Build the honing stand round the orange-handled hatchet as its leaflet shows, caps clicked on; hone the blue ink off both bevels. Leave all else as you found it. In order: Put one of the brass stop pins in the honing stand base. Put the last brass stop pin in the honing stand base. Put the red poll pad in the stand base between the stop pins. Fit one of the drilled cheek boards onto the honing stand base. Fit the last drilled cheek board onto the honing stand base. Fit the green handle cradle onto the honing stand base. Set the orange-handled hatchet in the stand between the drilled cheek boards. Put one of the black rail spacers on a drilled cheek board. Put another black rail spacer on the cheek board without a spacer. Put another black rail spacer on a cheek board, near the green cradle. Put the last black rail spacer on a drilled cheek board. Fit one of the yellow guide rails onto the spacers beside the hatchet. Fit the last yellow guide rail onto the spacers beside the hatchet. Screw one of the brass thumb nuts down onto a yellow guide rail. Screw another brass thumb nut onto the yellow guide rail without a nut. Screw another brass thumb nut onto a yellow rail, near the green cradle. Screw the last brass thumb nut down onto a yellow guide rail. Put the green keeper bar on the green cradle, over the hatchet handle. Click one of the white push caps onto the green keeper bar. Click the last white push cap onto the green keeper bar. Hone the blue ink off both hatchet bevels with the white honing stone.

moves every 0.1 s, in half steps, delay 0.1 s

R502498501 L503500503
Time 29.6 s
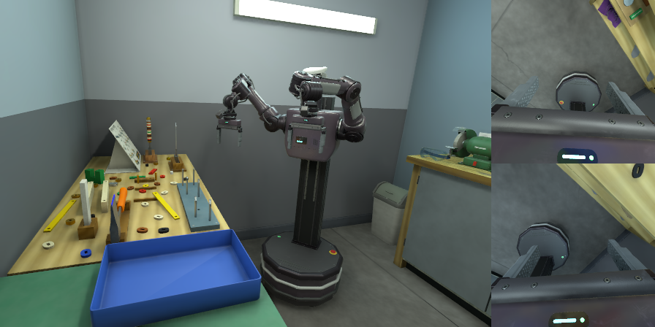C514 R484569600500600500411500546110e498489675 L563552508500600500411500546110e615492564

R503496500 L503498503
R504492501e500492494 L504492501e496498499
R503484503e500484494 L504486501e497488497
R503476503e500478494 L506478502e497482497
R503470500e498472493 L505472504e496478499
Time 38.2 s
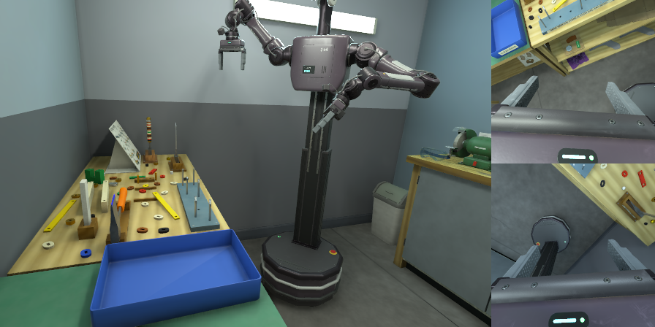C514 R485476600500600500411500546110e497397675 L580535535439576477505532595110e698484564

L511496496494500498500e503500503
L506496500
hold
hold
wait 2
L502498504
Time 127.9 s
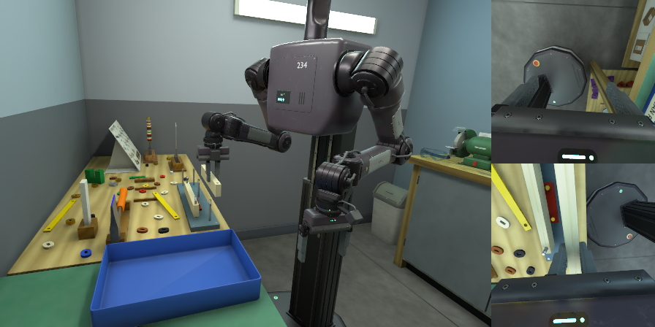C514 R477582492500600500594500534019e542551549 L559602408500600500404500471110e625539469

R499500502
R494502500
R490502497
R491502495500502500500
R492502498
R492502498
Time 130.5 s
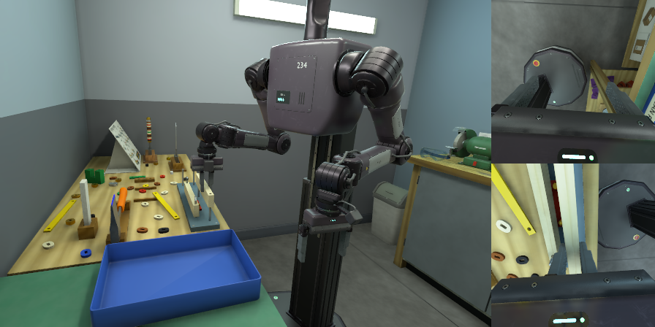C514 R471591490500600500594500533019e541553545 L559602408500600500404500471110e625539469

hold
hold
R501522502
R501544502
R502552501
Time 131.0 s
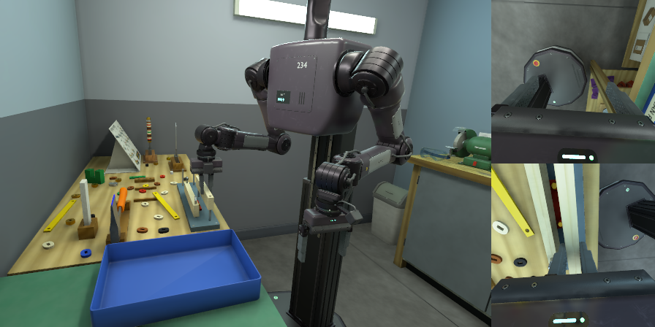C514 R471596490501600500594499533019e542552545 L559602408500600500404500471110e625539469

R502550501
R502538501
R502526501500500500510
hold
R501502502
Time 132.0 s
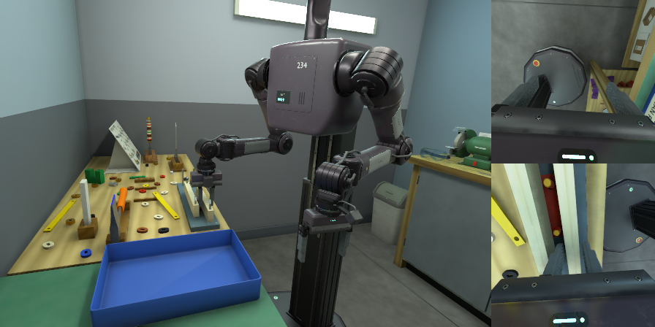C514 R471605490501600500594499533029e543552545 L559602408500600500404500471110e625539469

R500444500
R499434502
R495440505500502500500
R482460514500506500500e495508482
R466482526500512500540
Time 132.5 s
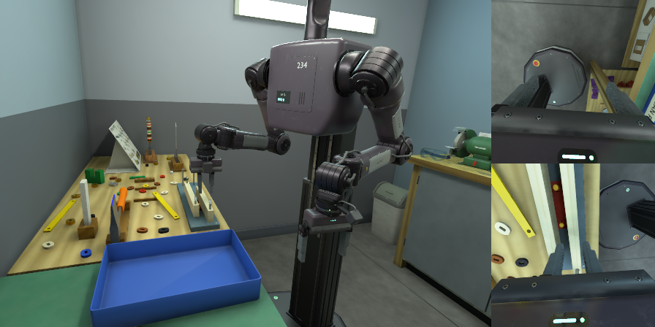C514 R469591491500600500595500531029e541553544 L559602408500600500404500471110e625539469

R443496541500518500540
R424500552500522500540
R416502558500524500540
R413502561502526501540
R413502561502526501540
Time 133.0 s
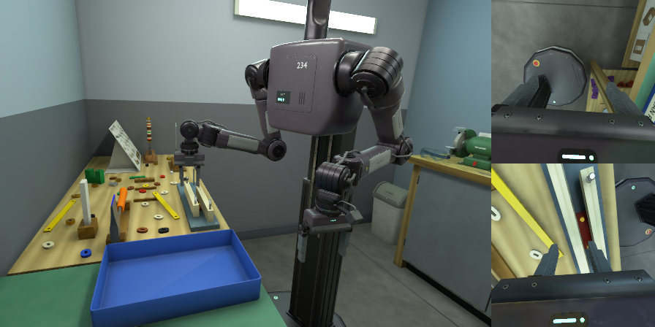C514 R449591505501600500599499510062e532558533 L559602408500600500404500471110e625539469

R413502561501526502534
R413502561499526502500
R413500561499526502500
R413500561502526501500
R413502561502526501500
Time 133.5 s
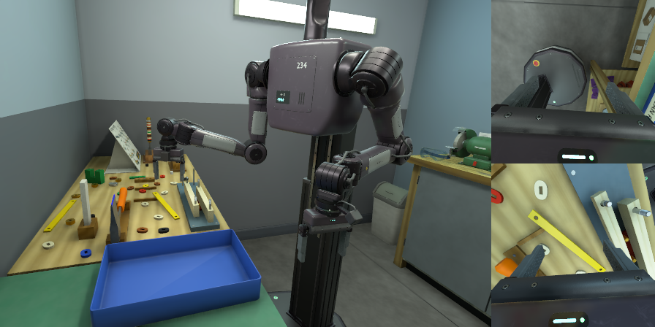C514 R425592522501600499599499486096e511559529 L559602408500600500404500471110e625539469

R413502559501526502500
R415500560501526502500
R415500560501526502500
R415500560501526502500
R415500560499526502500
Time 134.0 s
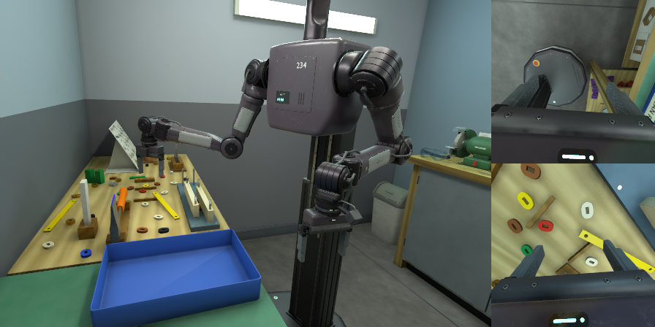C514 R400593538501600500592499461096e488553530 L559602409500600500404500471110e626539469

R415500560499526502500
R416500558501526502500
R419498555502524501500
R434498546502520501500
R454498533501514502500
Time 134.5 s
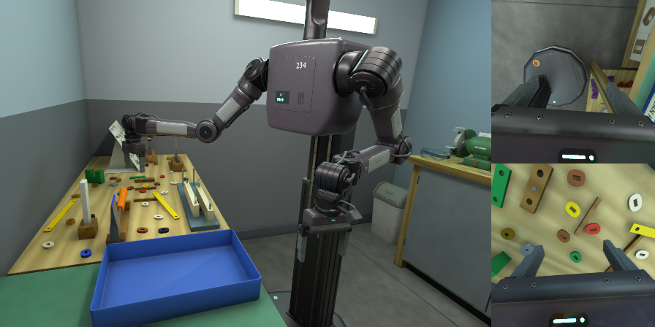C514 R378594554501600499581498441096e465537533 L559602409500600500404500471110e625539469

R479498517501508502500
R496496505
hold
hold
hold
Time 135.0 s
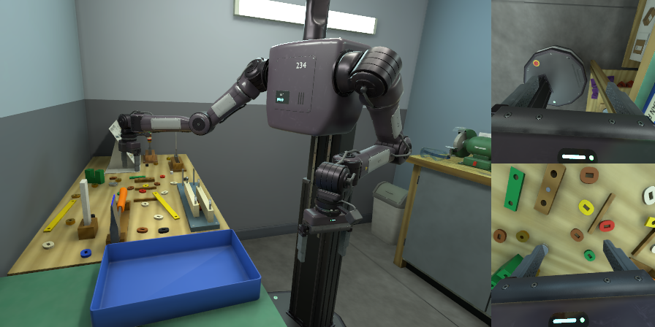C514 R375594556500600500579500438096e461534534 L559602409500600500404500471110e625539469

hold
hold
R505496497
hold
hold
hold
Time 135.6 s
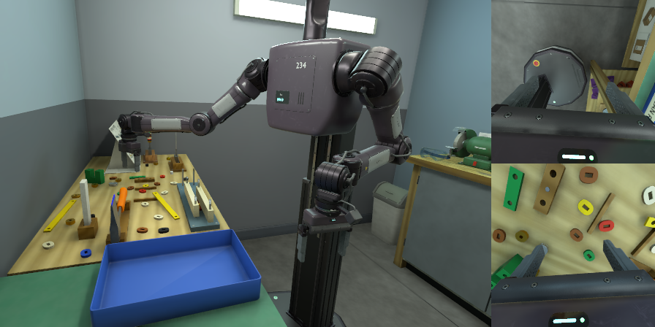C514 R375594556500600500579500438096e462534534 L559602409500600500404500471110e625539469

B499498501
B496494505
B491487510
B487479516
B482471520
B478465525
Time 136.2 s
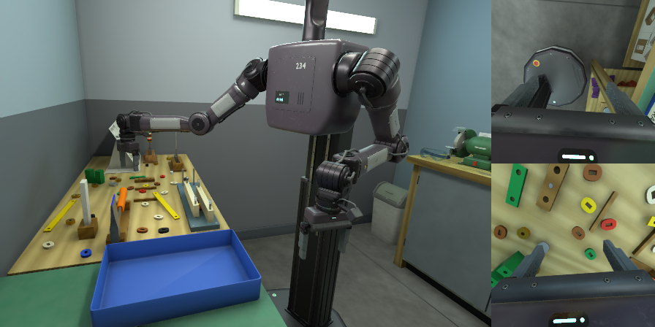C514 R372593556500600500581500441096e459534539 L561602416500600501405500468110e625539482

B475460529
B473455533
B470450536
B468447539
B466444541
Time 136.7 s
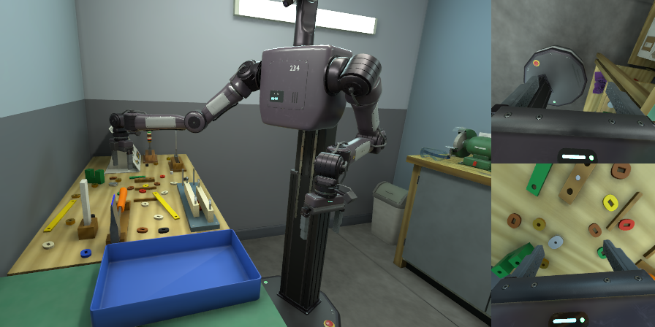C514 R361593560500600500588500452096e449534555 L566602445500600501410500456110e621539520

B465442542
B465441543
B465441543
B465442543
B466444541
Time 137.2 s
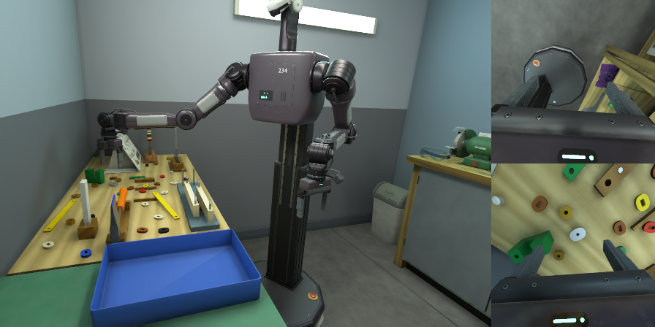C514 R344594563500600500595500468096e433534572 L567602487500600500419500441110e609539566

B468446539
B470449537
B472454534
B474459530
B478465526
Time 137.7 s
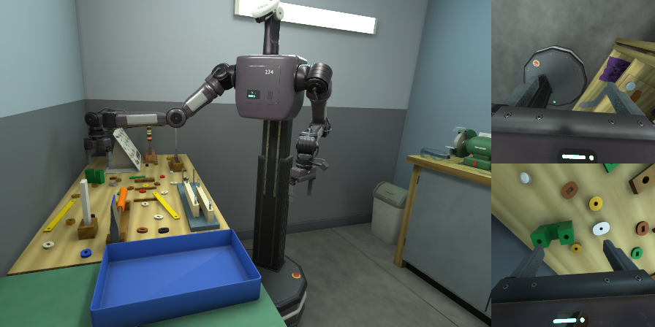C514 R332594564501600500598499480096e419534584 L563602516500600500428500431110e593539602

B482471522
B486478516
B490484511
B494492506
hold
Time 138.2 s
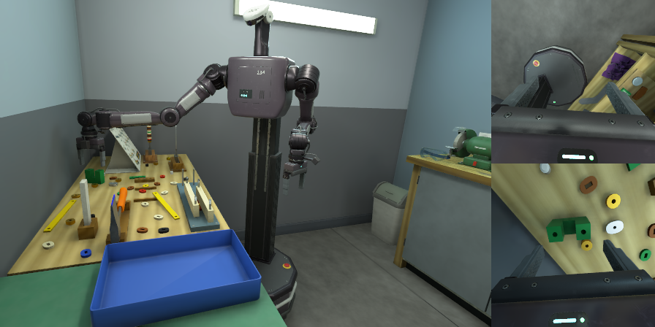C514 R326594563501600500599499487096e412534589 L559602531500600500432500426110e585539617

hold
hold
hold
hold
hold
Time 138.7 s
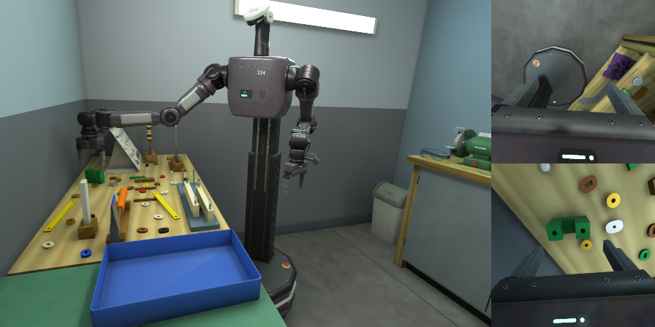C514 R326594563500600500599500487096e412534589 L560602531500600500433500426110e586539617

hold
hold
hold
hold
R501514516
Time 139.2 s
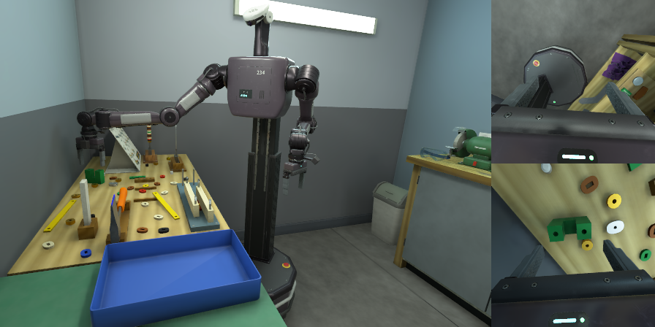C514 R326594563500600500599500487096e412534589 L560602531500600500432500426110e586539617

R500530528
R501534524
R503530511
R503528503
R503526500501502501500
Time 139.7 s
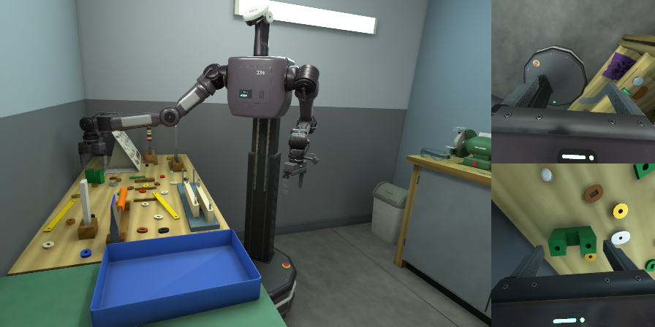C514 R326602567501600500599499487096e412534589 L560602531500600500432500426110e586539617

R501526501
R501524501
R503514503
hold
hold
